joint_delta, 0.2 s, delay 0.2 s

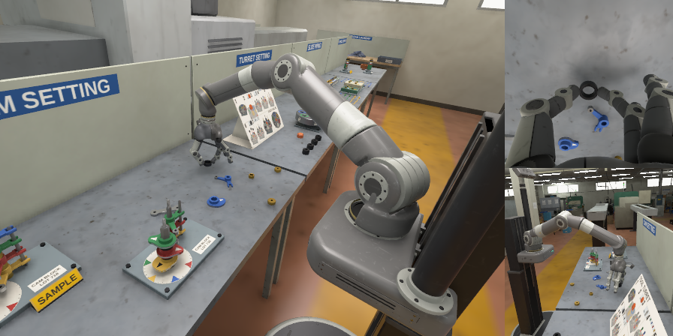R joints 23 62 20 59 -40 73 91, 761 -164 903, 0 0 -100, -42 -91 0, 31, tips 0 -29 175, 30 102 173, 0 25 178, -30 95 176. Torso joints 797. Base. Camera 37 608 1482, 47 -73 -50, -81 -58 9

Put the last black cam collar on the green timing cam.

R479370515680525447589485t500506499i500497502m500489497r500499500 B500500500
